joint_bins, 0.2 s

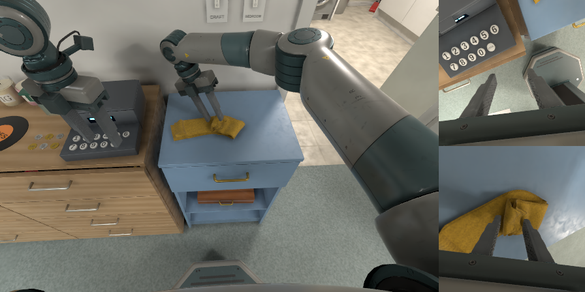R joints 89 -2 -102 59 -88 103 -96, 651 -14 866, -16 -38 -91, -35 -84 41, 44. L joints 127 52 -122 130 106 -75 55, 456 264 1000, 0 -1 -100, -25 -97 1, 62. Torso joints 664. Base. Head -3 53. Camera 131 -2 1381, 60 -4 -80, -6 -100 0

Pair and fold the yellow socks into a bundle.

139 159 134 175 136 106 153 95 128 127 128 128 128 128 129 124 128 128 128 128 128 128
